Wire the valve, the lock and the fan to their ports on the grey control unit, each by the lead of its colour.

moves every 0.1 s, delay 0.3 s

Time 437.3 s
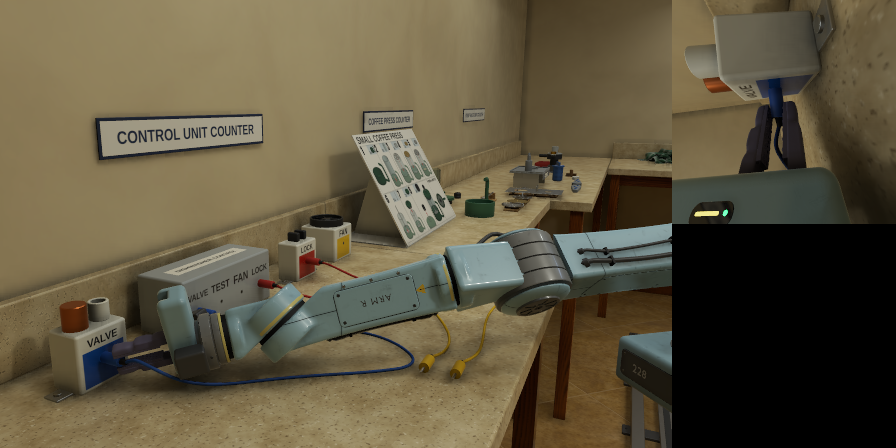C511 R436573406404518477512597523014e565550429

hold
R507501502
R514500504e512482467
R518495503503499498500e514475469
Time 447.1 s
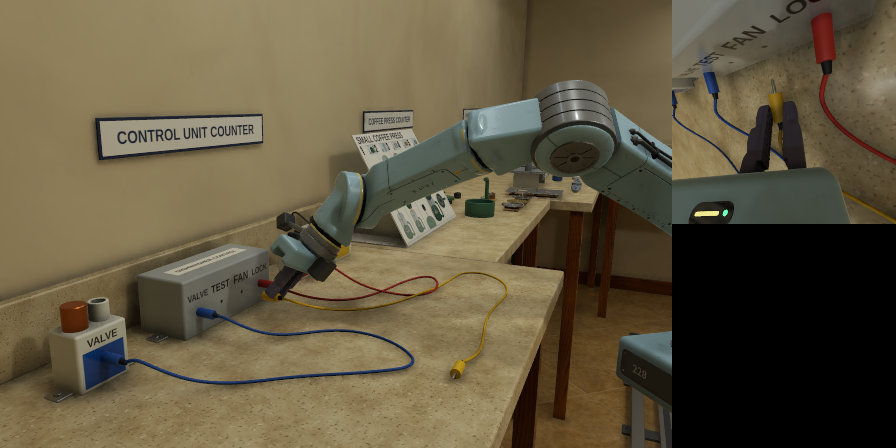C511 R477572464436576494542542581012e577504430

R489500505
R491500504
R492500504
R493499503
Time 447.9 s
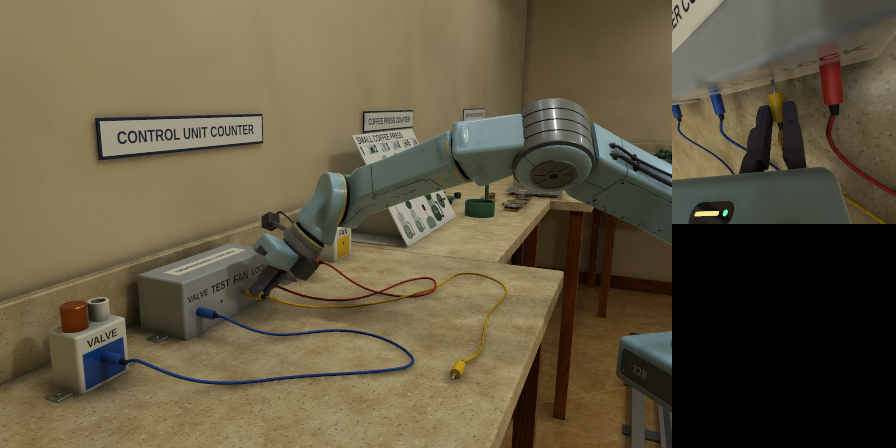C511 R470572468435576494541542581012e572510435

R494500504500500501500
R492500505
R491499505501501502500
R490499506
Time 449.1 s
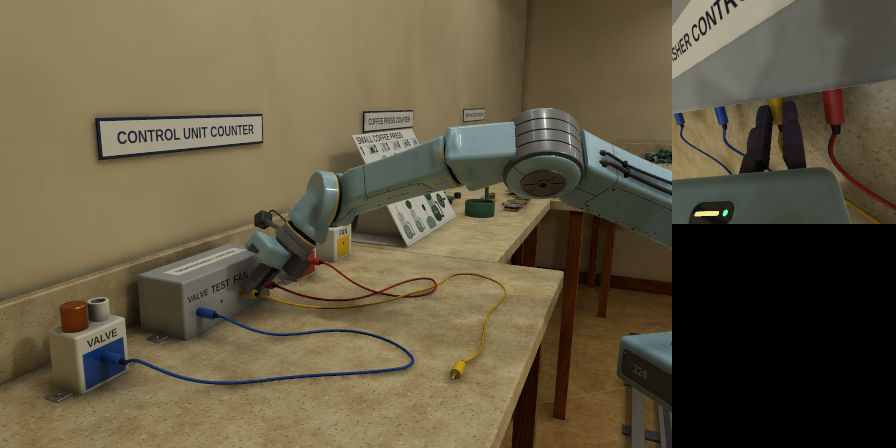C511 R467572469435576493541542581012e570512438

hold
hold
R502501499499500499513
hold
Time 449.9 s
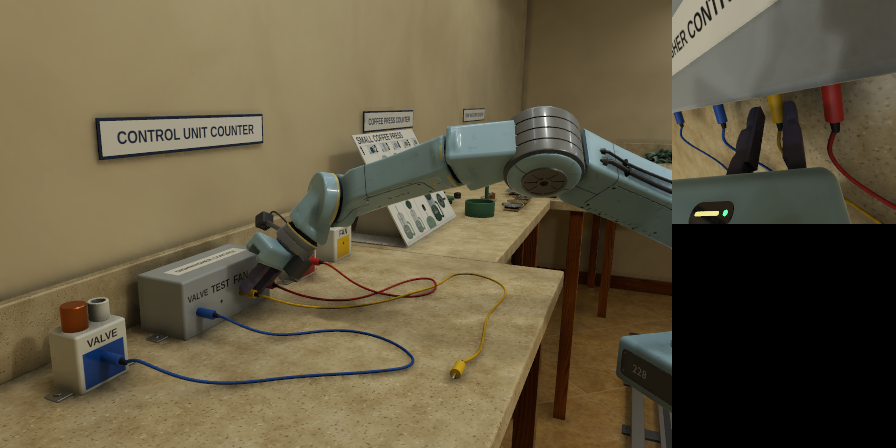C511 R468572469435576493541543580025e571512437

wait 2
R506494501
R512488501500499500500
R517484499502494500500
R519486495503489499500
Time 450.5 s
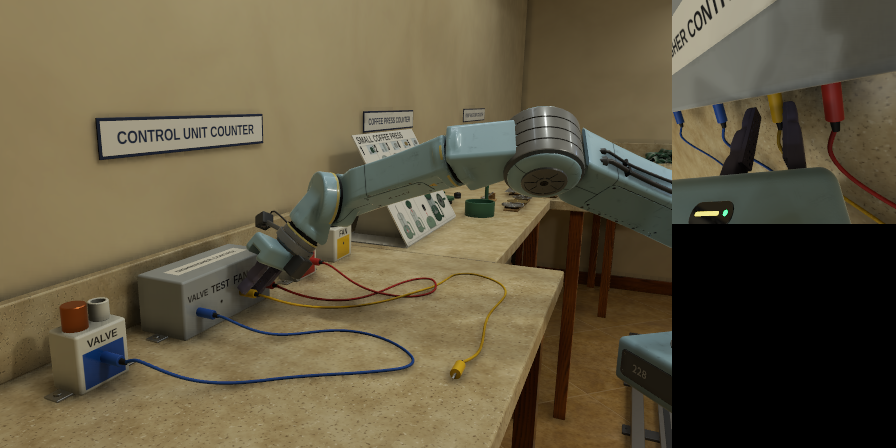C511 R468571469435576493541543580025e572511437

R524487490504486498500
R527489486504484498500
R529493483504483498500
R529495483505483499500
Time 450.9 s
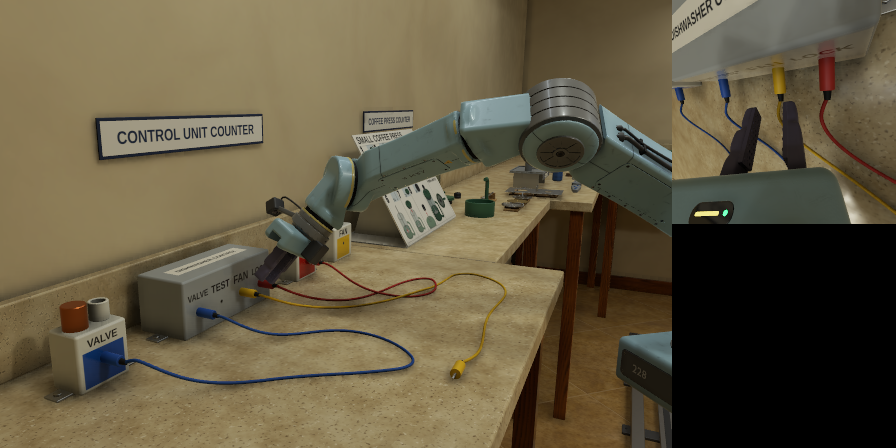C511 R477565467437577487530539587025e577500437

R529497482505482499500
R529498481505483499500
R529498482505483499500
R529499481505483500500e516483498
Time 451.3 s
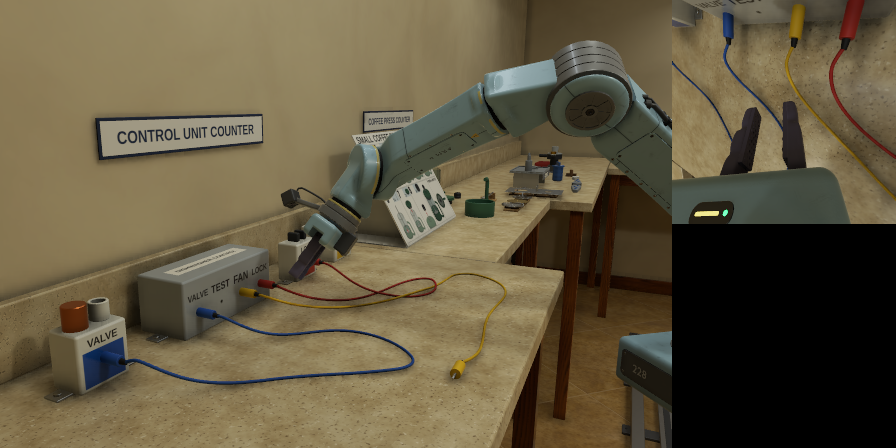C511 R490562459443579477506532595025e585489437

R529500482505482500500e516484498
R529500480504482500500
R529501481504483501500
R528501481505483501500
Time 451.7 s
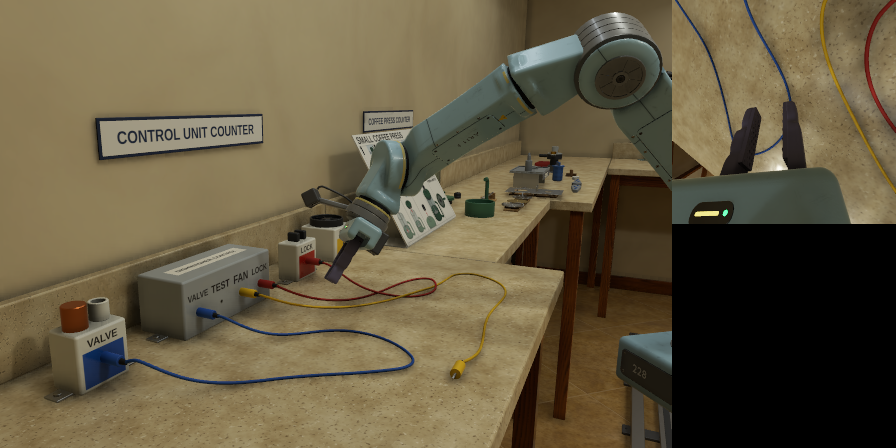C511 R503562451450581469480524595025e593481436

R528502480505483501500
R528502481504483502500
R529503480504482502500
R528503481504482502500
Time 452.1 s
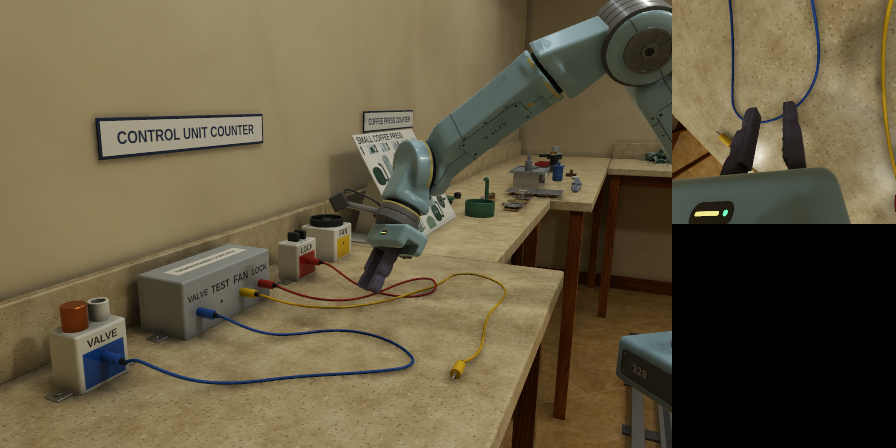C511 R516562443458583463456517588025e600474437

R527503480504483503500
R527504480504483503500
R527505479503483503500
R525506480503483503500
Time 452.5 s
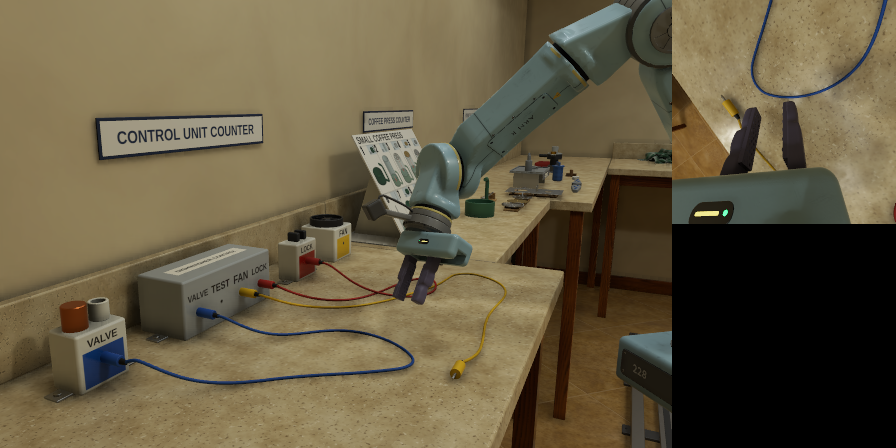C511 R528563434465583457433510574025e606469438

R523507481503484503500
R518507483502487502500
R512507487501491502500
R506507492501494502500
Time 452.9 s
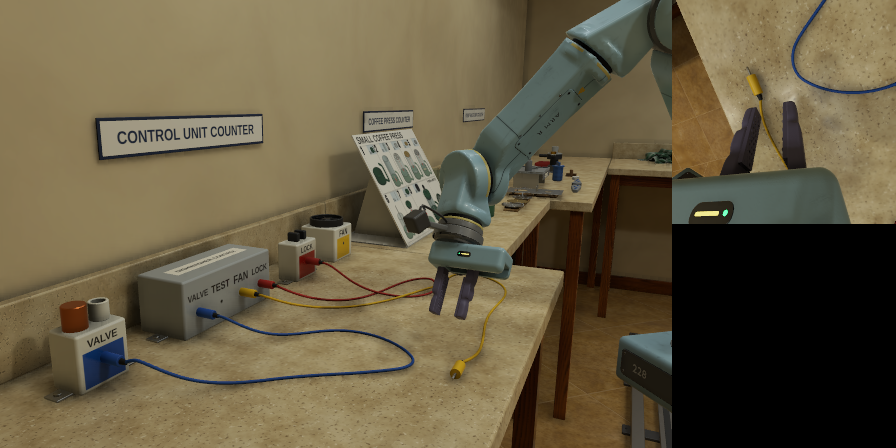C511 R539566426472584453416503555025e611466438

R502504496
R501501499500499500500
R500500500
hold
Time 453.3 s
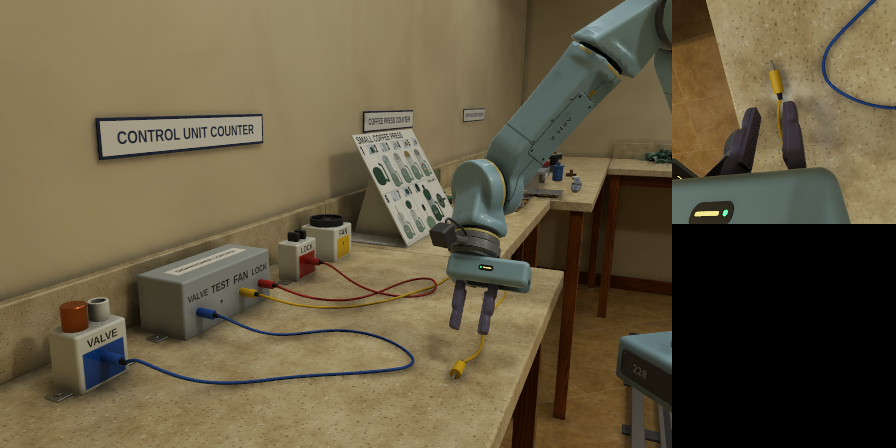C511 R543569422475584452411500546025e611466437

hold
hold
R497506497500499499500
R495512493500498499500
R493517491500497500500
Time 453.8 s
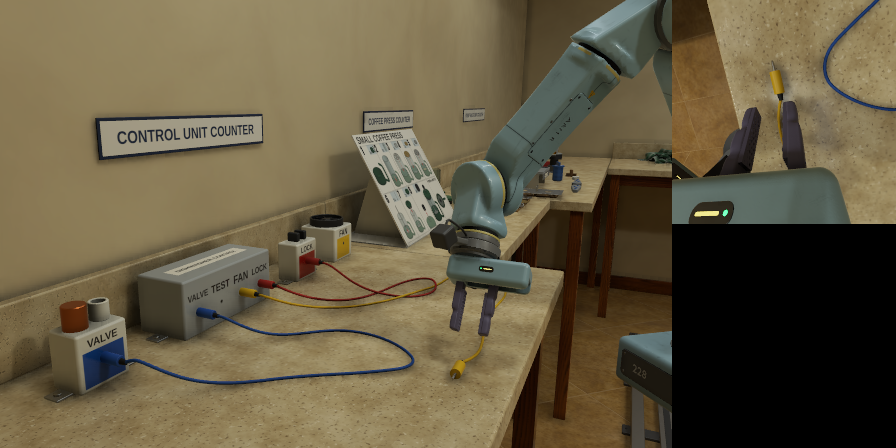C511 R543569422475584452411500546025e611466437

R493518490
R494517490500499500500
R496513492
R498507496
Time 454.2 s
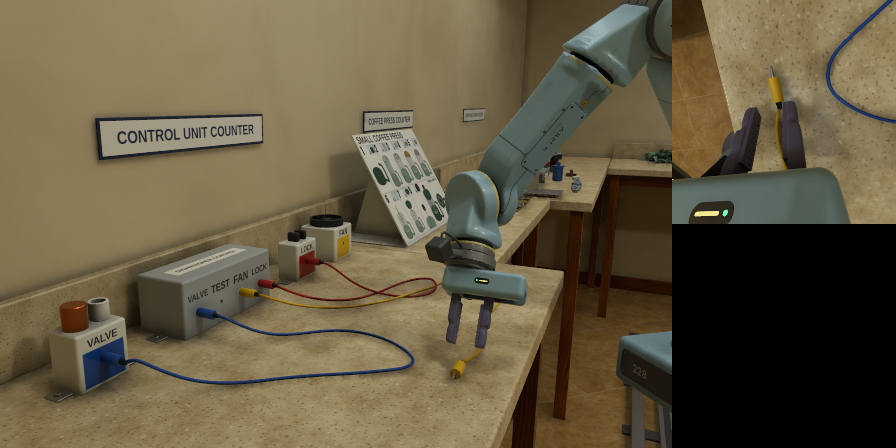C511 R541574419477584451410500543025e605471435

hold
hold
R501500498
R502501497500500501475
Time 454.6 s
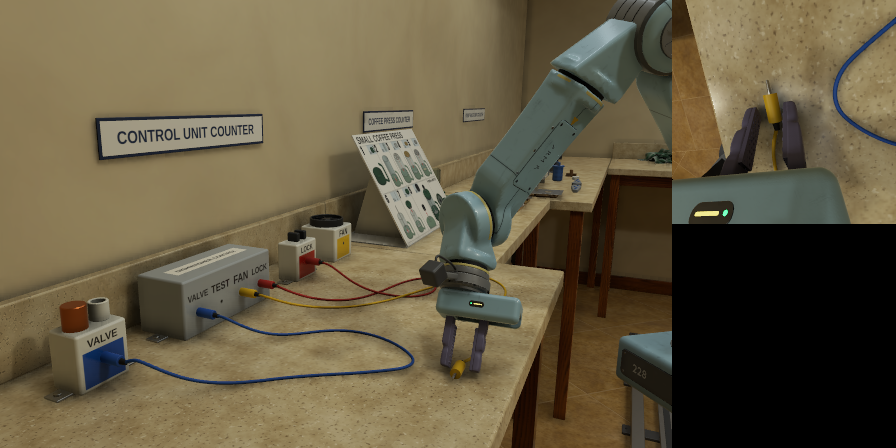C511 R539579416477584451409500542025e603473433

hold
hold
hold
hold
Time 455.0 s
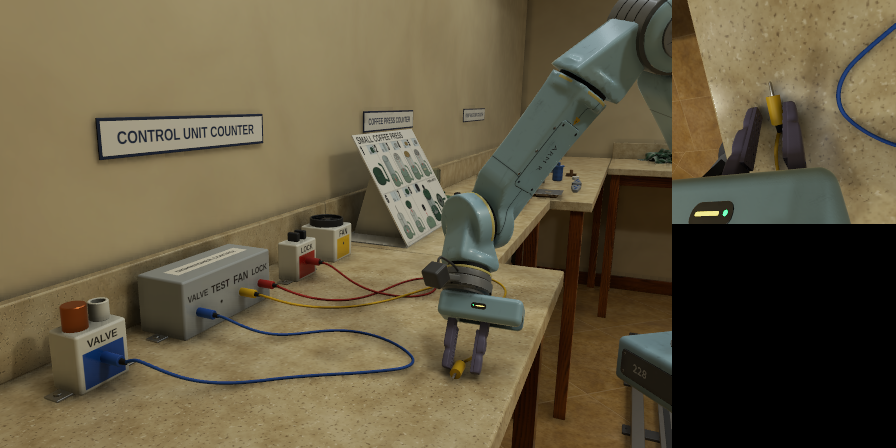C511 R540579415477584451409500542014e603473433

hold
R500499500
R500493503500501500500
R499486507500503500500
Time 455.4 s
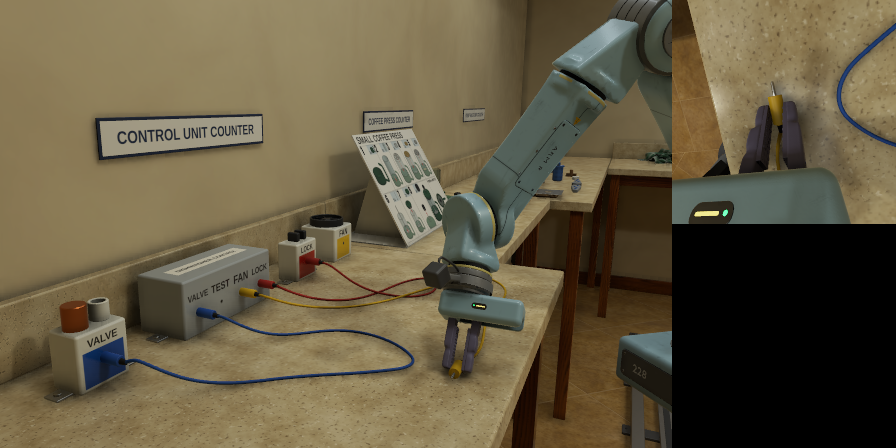C511 R540579415477584451409500542012e603473433

R498481517500507500500
R496480529500511500500
R495481541500515501500
R495485546501517501500
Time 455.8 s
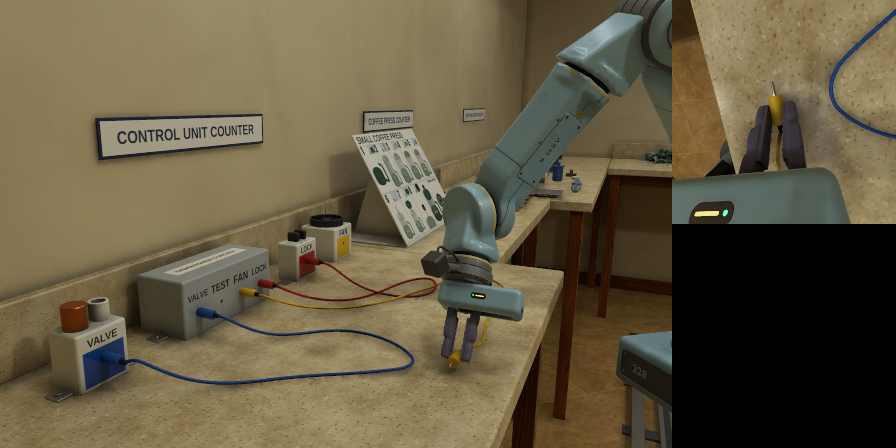C511 R539574419474584452412499547012e606470435

R494487550501518501500
R494490551501518500500
R494493551501517500500e500498509
R493494552501517501500e497500508
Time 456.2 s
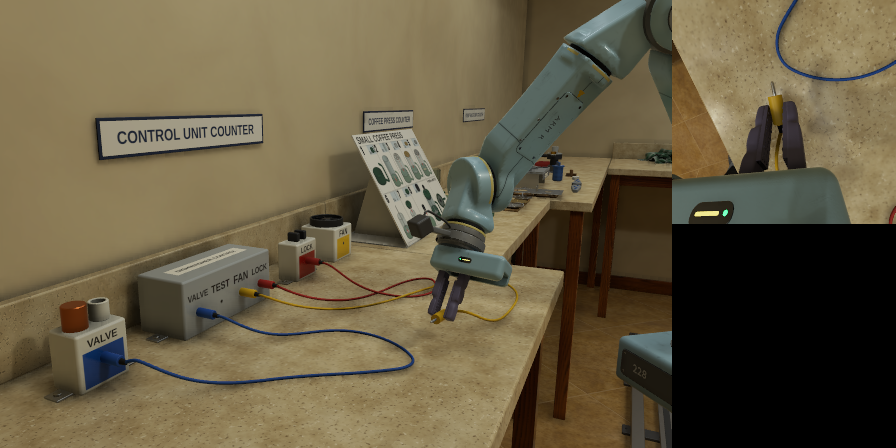C511 R537567438462584461426498567012e611466441

R493495553501518501500
R494497552501518501500
R494498552501518500500
R494498552501518500500
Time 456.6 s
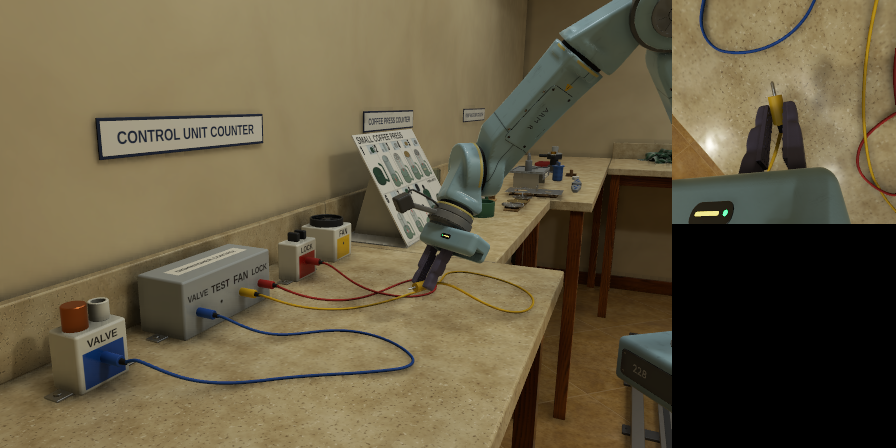C511 R534564461453584473446497584012e610465446

R494499552501518500500
R494499553501518501500
R494501553501518501500
R494501552502517500500
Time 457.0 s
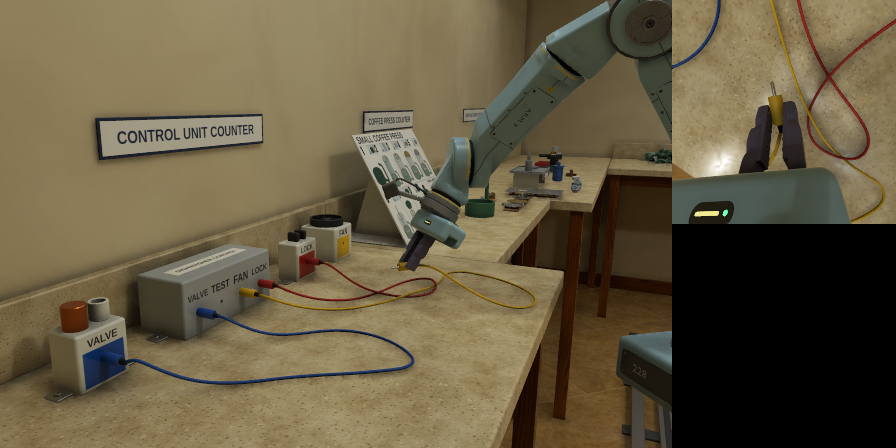C511 R531563484447584488471496596012e605467450

R494502552502517500500
R494503552501518500500
R494504552501518500500
R493505552501517500500
